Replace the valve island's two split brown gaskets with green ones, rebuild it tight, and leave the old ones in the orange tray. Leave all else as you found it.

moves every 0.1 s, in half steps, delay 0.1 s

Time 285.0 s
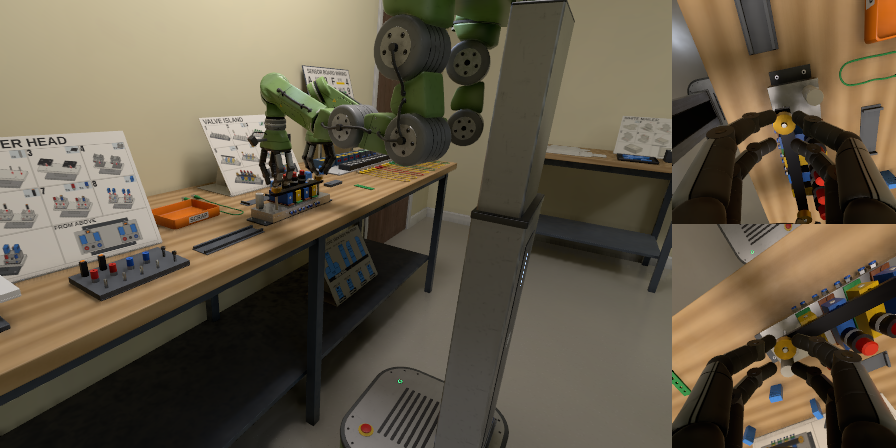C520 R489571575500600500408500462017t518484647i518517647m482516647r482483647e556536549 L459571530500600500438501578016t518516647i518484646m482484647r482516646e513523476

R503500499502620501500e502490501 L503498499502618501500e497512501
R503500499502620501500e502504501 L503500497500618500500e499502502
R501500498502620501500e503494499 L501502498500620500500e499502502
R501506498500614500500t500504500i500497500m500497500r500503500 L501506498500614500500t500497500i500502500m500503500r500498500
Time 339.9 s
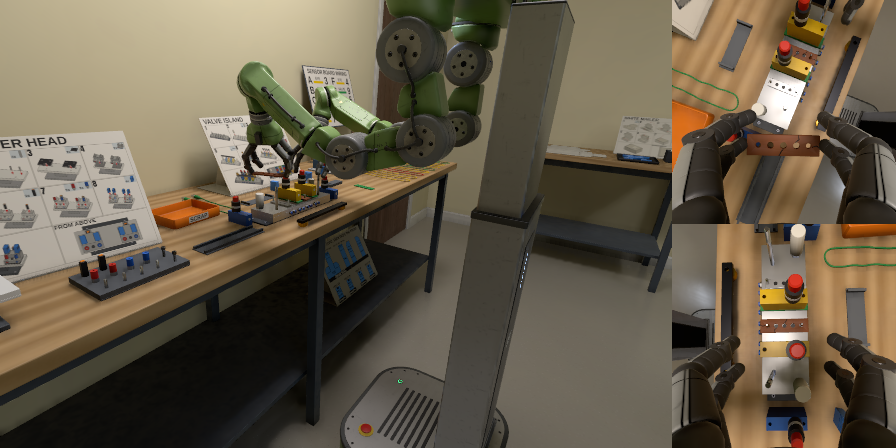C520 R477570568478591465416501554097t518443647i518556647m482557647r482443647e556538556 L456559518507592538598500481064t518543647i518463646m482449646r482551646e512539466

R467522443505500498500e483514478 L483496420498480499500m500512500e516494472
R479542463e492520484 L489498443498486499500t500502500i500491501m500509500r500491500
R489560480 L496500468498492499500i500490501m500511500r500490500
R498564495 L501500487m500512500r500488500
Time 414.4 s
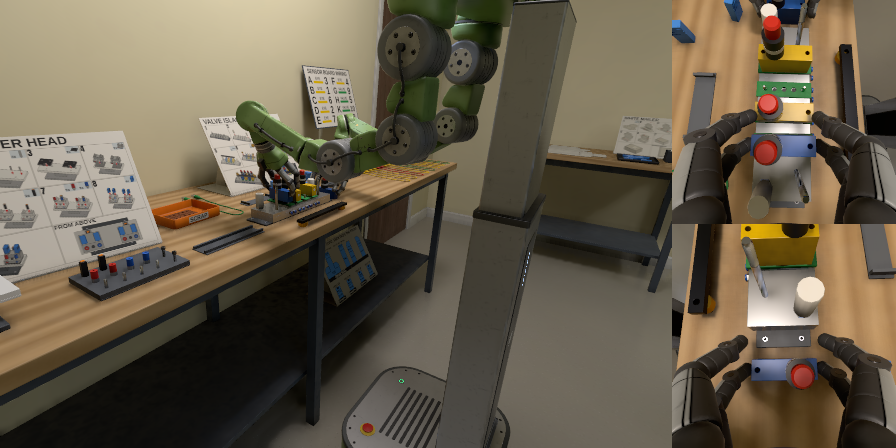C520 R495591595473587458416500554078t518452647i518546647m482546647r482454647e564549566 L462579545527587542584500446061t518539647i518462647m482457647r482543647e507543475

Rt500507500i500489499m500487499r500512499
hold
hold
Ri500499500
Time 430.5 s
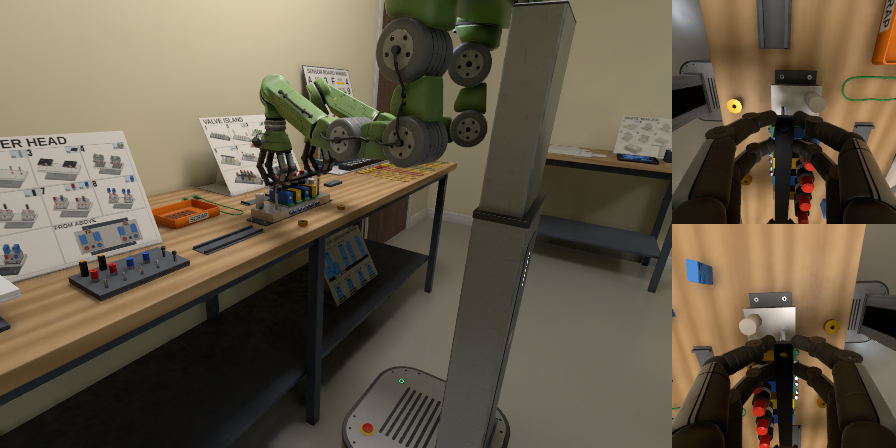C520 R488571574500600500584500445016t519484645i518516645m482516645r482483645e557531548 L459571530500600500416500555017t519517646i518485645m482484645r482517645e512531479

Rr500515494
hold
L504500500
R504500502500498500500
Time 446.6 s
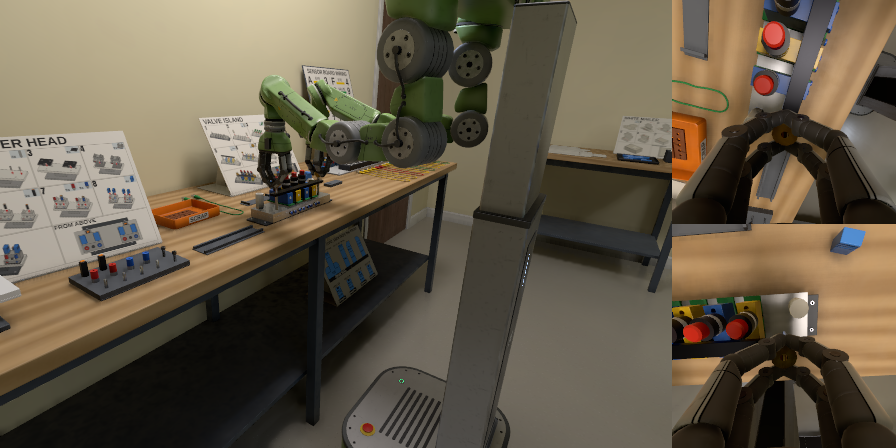C520 R488573575500600500557500582000t520497646i518506647m482503645r482497646e558530549 L458572530499600500595501468000t520502645i518497646m482496646r482506646e512533479

hold
hold
R501504498500476500500 L503500497
R501510498500454500500 L503494497
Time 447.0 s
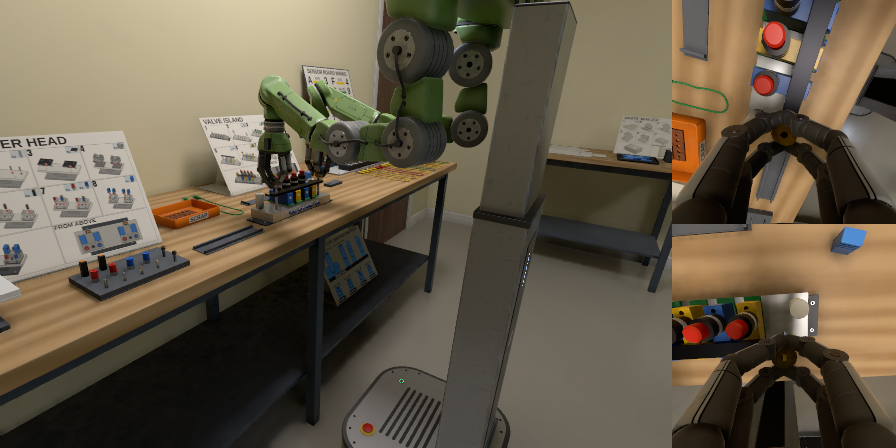C520 R488573575500600500557500582000t520497646i518506647m482503645r482497646e558531549 L458572530500600500595500468000t520502645i518496646m482496646r482506646e511533479

R501512498500452500500 L503488499
R501508498501464503500 L503482499
R500504500501502503500 L501484498
R500504500500546500500
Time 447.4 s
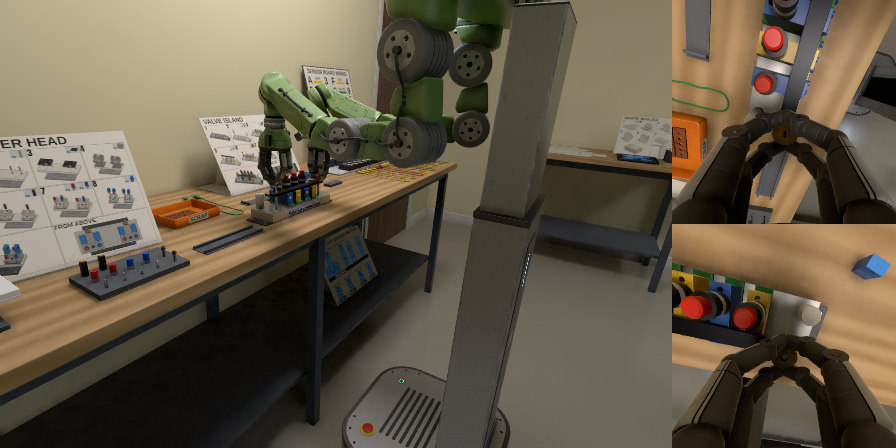C520 R488575575499600500530500595000t520498645i518507647m482502645r482497646e559530548 L458569530500600500595500467000t520502645i518497646m482497646r482506646e511532479

R500504500498582499500 L500500500e500492500
R500504500498606499500 L500504500e503492499
R500504500500616500500
R500504500501618498500e495510502 L501502498
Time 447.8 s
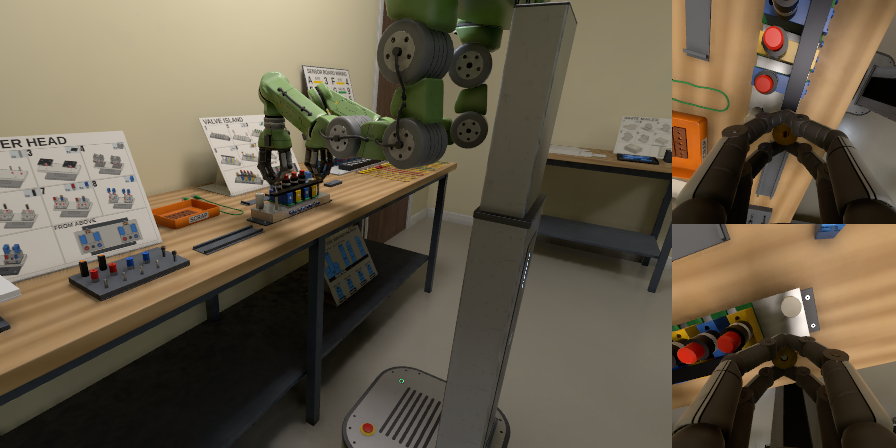C520 R488575575499600500580501559000t520498645i518507647m482503645r482497646e558534549 L458570529500600500595500467000t520502645i518497646m482497646r482506646e511530479

R500504500500618500500e497498501
R500504500500618500500
R503504499498618499500e497506501
R503504499498620499500e497502501
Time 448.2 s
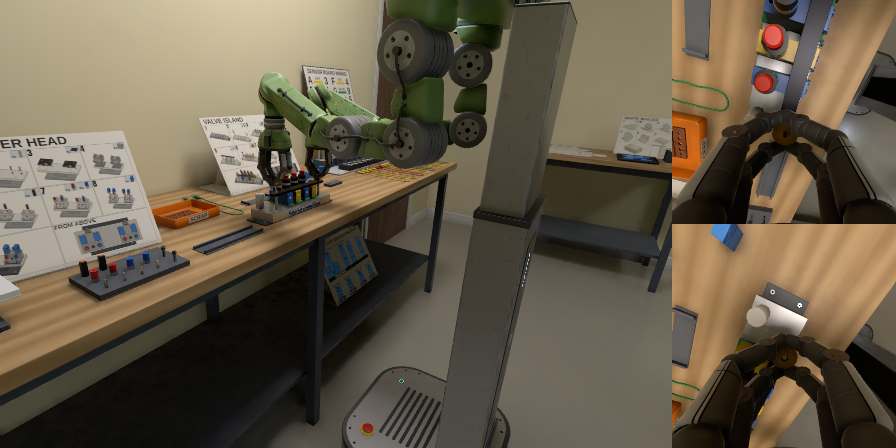C520 R488575575499600500597501478000t520498645i518507647m482503645r482497646e557535549 L458570529500600500595500467000t520502645i518497646m482497646r482506646e512530479

R503504499500618500500e497502501
R503504499500618500500e498502499
R503504499500620500500e497502501
R503504499498620499500e497502501
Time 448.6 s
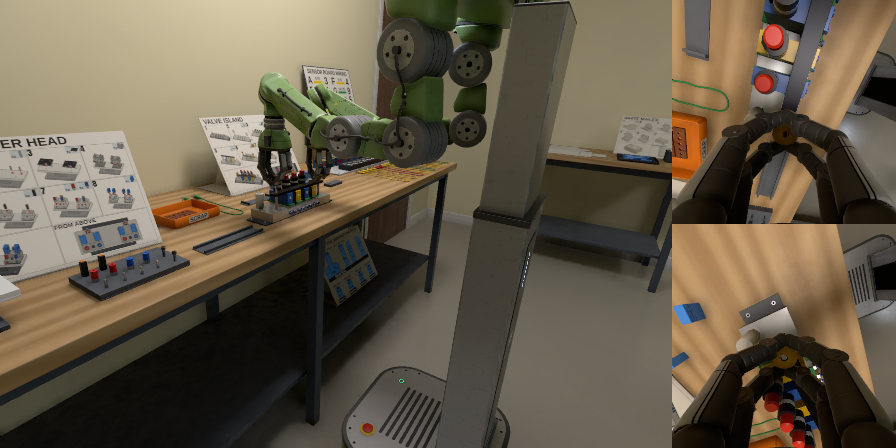C520 R488575575500600501556501417000t520498645i518506647m482503645r482497646e557535549 L458570529500600500595500467000t520502645i518497646m482497646r482506646e512530479

R501504498498618499500e497504501
R501504498500618500500e500502500
R502504496500618500500e500502500
R502504496500618500500e500504500
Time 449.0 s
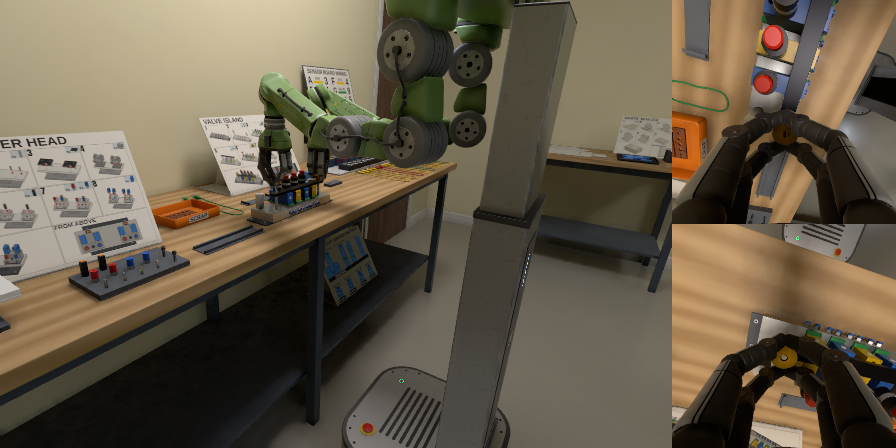C520 R488575575500600501462500407000t520497646i518506647m482503645r482497646e557535549 L458570530500600500595500467000t520502645i518497646m482497646r482506646e512530479

R501504498500618500500e500504500
R502504496500620500500
R502504496499618502500e497508501
R502504496499618502500e502500501
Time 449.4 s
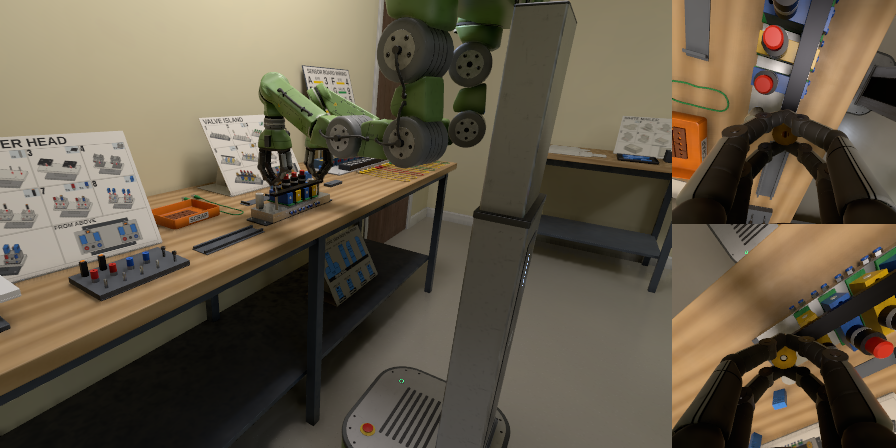C520 R488575575500600501405500468000t520497646i518505646m482503645r482497646e557536549 L458570530500600500595500467000t520502645i518497646m482497646r482506646e512530479

R502504496498618499500e500496500 Le499500502
R502504496498618499500e496504500
R502504496500618500500e496510500
R502504496500616500500 L501498498
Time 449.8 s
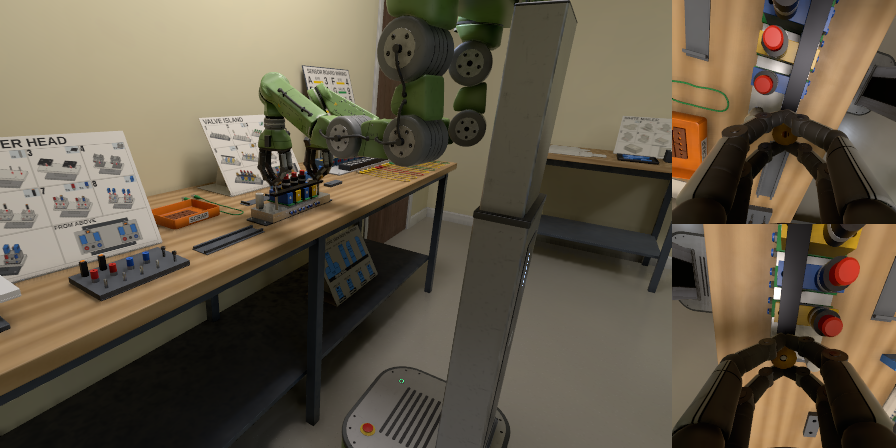C520 R488575575500600500414500551000t520497646i518505646m482503645r482497646e557535549 L458570530500600500595500467000t520502645i518497646m482497646r482506646e512530479

R502504496500598500500
R499504497500574500500
R499504497500540500500
R500504496500514500500
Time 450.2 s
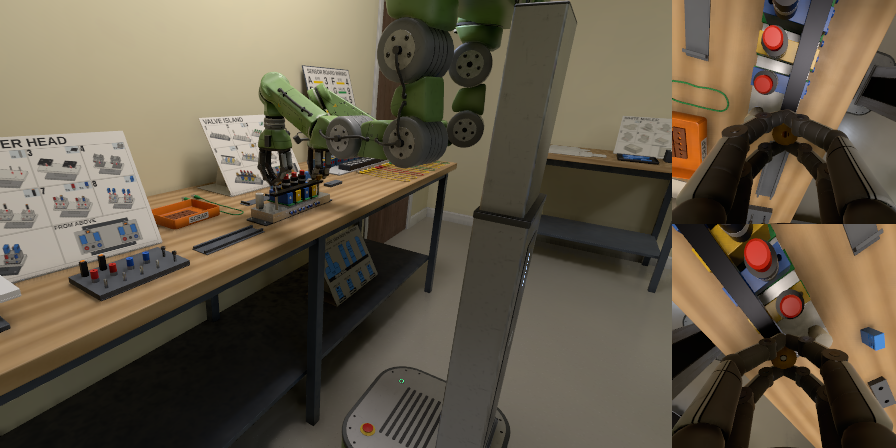C520 R488575575500600500458500591000t520497646i518505646m482503645r482497646e556538549 L458570530500600500595500467000t520502645i518497646m482497646r482506646e512530479

hold
R499504497
hold
hold
Rt499508496i500486493m500489495r500513493 L501500498500498500500
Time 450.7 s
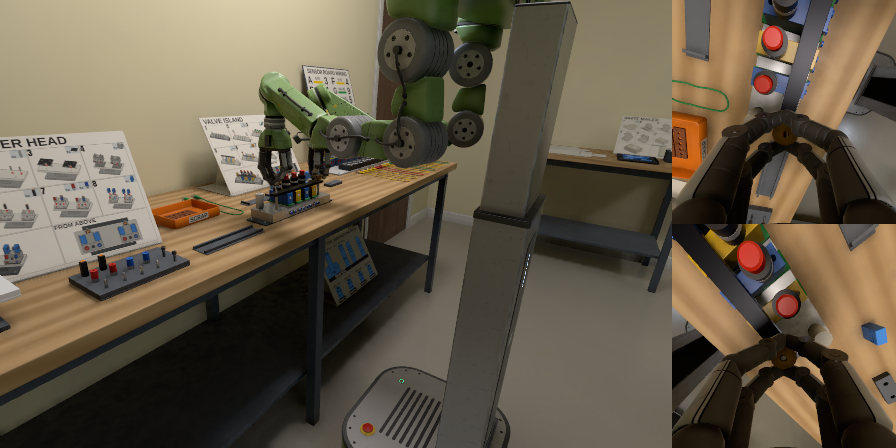C520 R488575575500600501463499593000t520497646i518505646m482503645r482497646e556539549 L458570530500600500595500467000t520502645i518497646m482497646r482506646e512530479

Rt499499499i500495497m500499499r500503497 L502502496
R499502497t499490501i500506500m500509501r500492500 L502504496
Rt499488501i500510500m500513502r500488501 L501504498
R500500496t498488501i500511500m500514502r500487501 L501506498
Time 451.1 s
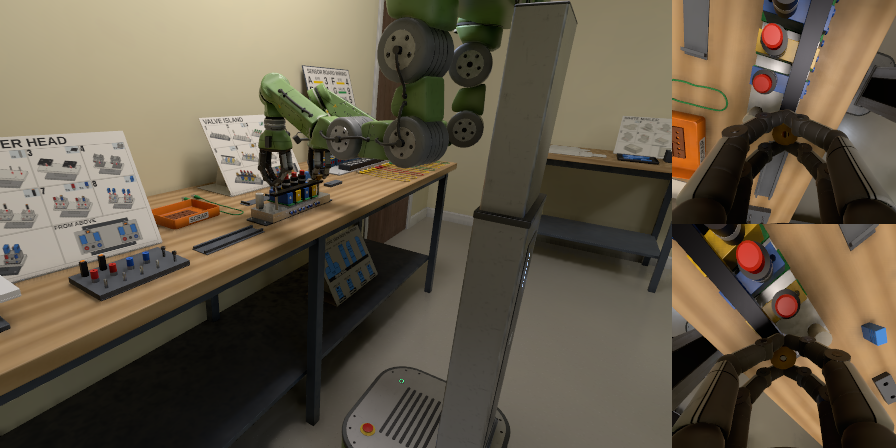C520 R488575575500600500463499593000t520494645i518507646m482504645r482495645e556539549 L459571529500600500595500468000t520502645i518497646m482497646r482506646e512531478

R502494496500498500500i500510501m500511502r500490501 L501506498
R503486497500482500500t499498500i500503500m500507500 L503508497
R503482499500460500500t500501500m500501500r500499500 L503508497
R503480499500426500500i500498500m500498500r500502500
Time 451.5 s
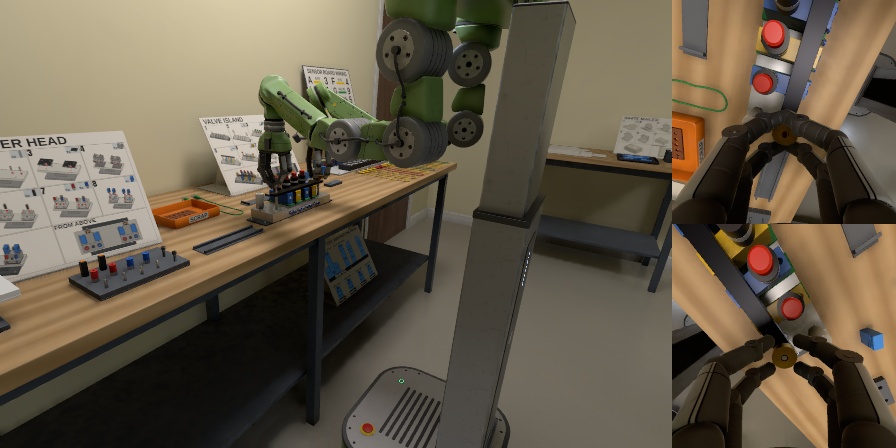C520 R488574574500600500454500589019t518483647i518518646m482519647r482481647e556538549 L458572529500600500595500468000t520502645i518496646m482497646r482506646e512532478

R502480501500396500500m500497500 L503508499
R500488500500384500500r500502500
R500496500500382500500
R501498498500382500500m500499500
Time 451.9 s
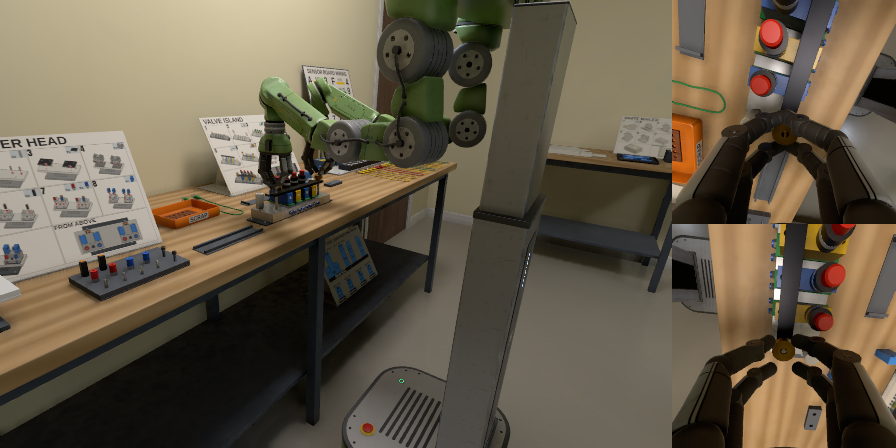C520 R488571575500600500406500533016t518484646i518516646m482517647r482484647e557532549 L458573529500600500595500468000t520502645i518496646m482497646r482506646e512532478

R503498497500382500500
R503498497500382500500
R503498499500382500500
R502498501502382501500e500492500
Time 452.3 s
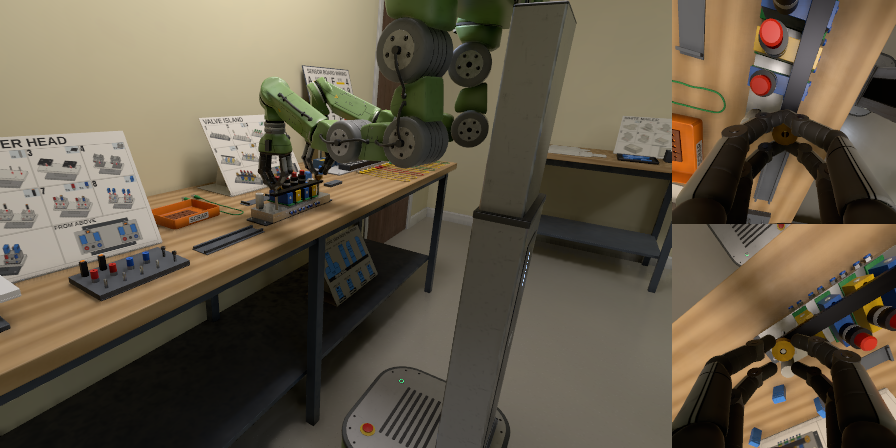C520 R488571575500600500415500448016t518484646i518516646m482516647r482484647e558528548 L458573529500600500595500468000t520502645i518496646m482497646r482506646e512532478

R503498499502382501500e497500501
R502500496500382500500e497500501
R501498498500382500500e497498501
R503498499500380500500e497500501
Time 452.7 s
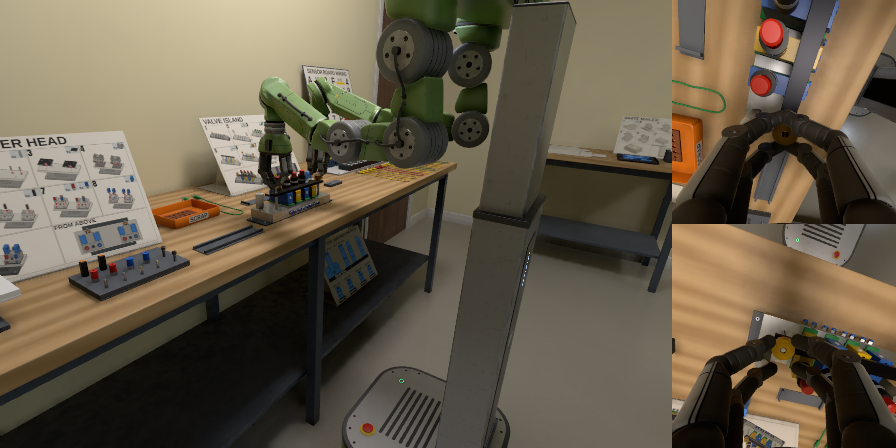C520 R488571575500600500486500401016t518484646i518516646m482516647r482484647e559527548 L458573529500600500595500468000t520502645i518496646m482497646r482506646e512532478

R503498499500380500500e497502501
R503500499502382501500
R503500499502382501500e498498499
R501498498500382500500e497502501
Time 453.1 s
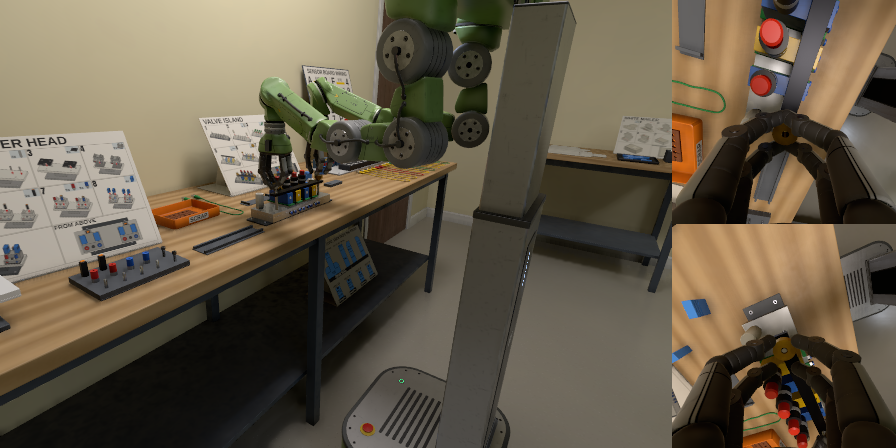C520 R488571575500600500568500426016t518484646i518516646m482516647r482484647e559526548 L458573529500600500595500468000t520502645i518496646m482497646r482506646e512532478

R501498498500380500500e495502502
R501498498500382500500e497504501 Le497498501
R503498497500382500500e497502501
R503496499502382501500e500498500
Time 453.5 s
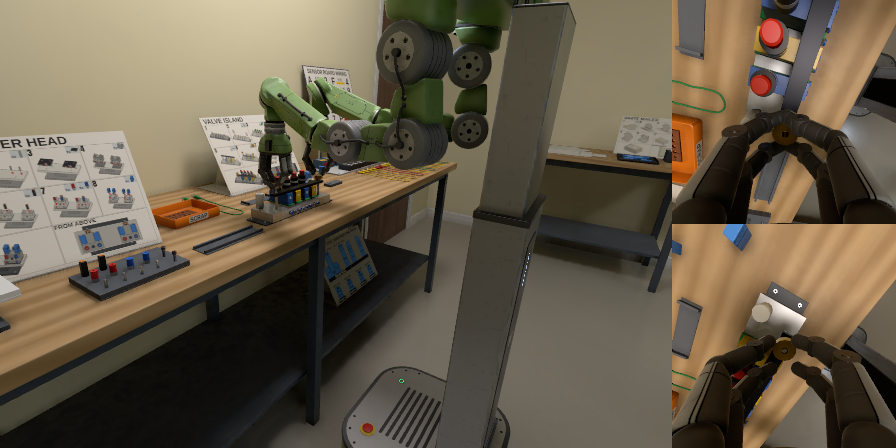C520 R488571575500600500600500505016t518484646i518516646m482516647r482484647e558527548 L458573529500600500595500468000t520502645i518496646m482497646r482506646e512533478

R503498499501380503500e500500500
R501502498500380500500e497502501
R501506498500386500500t500502500i500498500m500497500r500503500
R501512498500412500500t500505500i500495500m500495500r500505500
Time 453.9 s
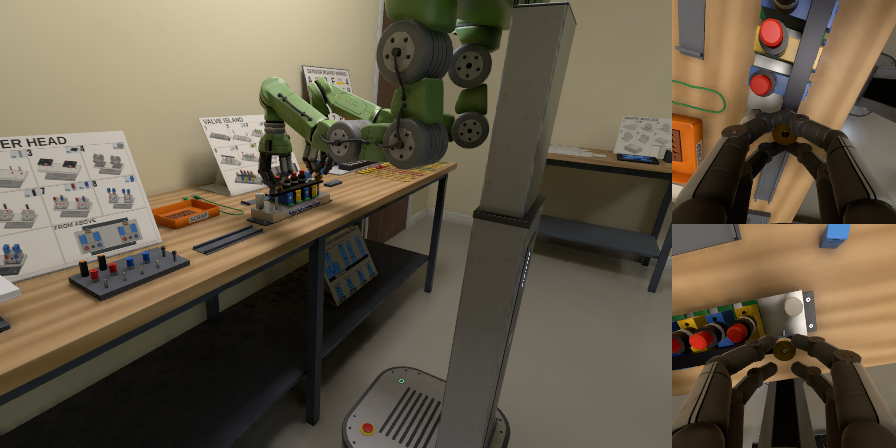C520 R488571575500600500559500581016t518484646i518516646m482516647r482484647e559527548 L458573529500600500595500468000t520502645i518496646m482497646r482506646e512532478

R503520499500440500500m500495500r500505500
R503518499500470500500t500505500i500495500m500494500r500505500
R503512499t500505500i500495500m500497500r500505500
R501506498t500499500i500495500m500500499r500505500
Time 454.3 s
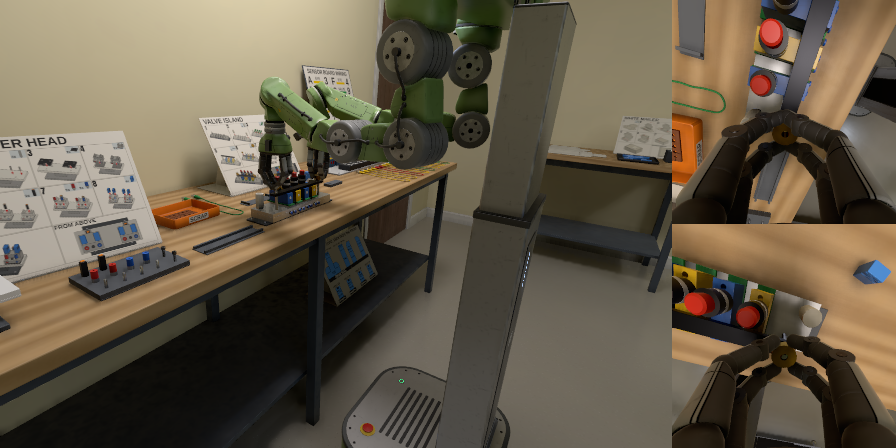C520 R488575575500600500525500597005t518489647i518510647m482511647r482489647e559526548 L458573529500600500595500468000t520502645i518496646m482497646r482506646e512532478

R501506498500504500500t500502499i500498499m500495498r500503499
R501504498500526500500t500506497i500492496m500489496r500509496
R501502498500554500500t500510495i500487493m500483493r500514492
R501500498499584502500t500510495i500485493m500483492r500515492 Li500517491
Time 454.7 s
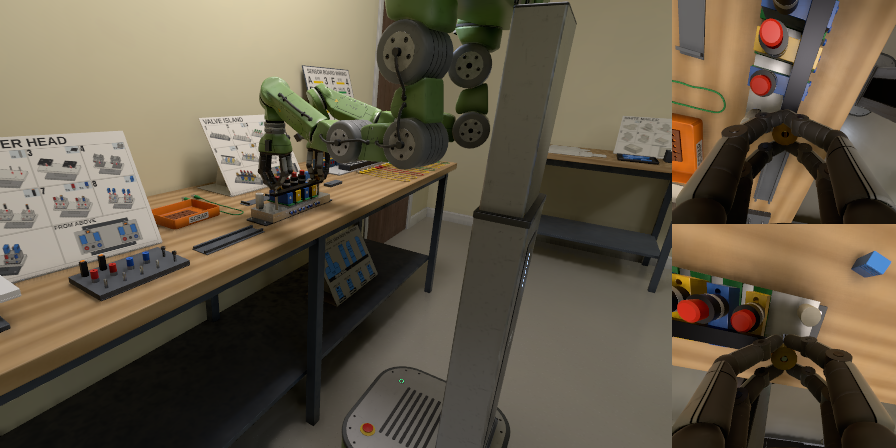C520 R488575575500600500532500595001t519491646i518508646m482509646r482492646e559527548 L458573529500600500595500468000t520502645i518496646m482497646r482506646e512532478

R501498498500604500500r500514493
R501498498500616500500
R501498498502618501500
R501498498502616501500
